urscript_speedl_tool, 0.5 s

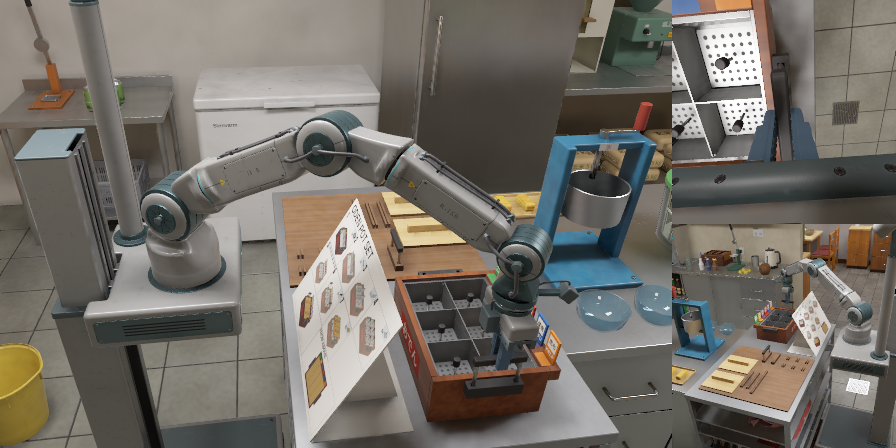R 293 695 692, 0 100 0, 14 0 -99, 13. Base. Camera 859, 1 52 85, 100 -1 0

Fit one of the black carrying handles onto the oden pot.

speedl(in_tool([0.000, 0.001, 0.027, 0.00, 0.00, 0.00]), a=5)
rq_move(254)
set_base([0.000, 0.000, 0.000])
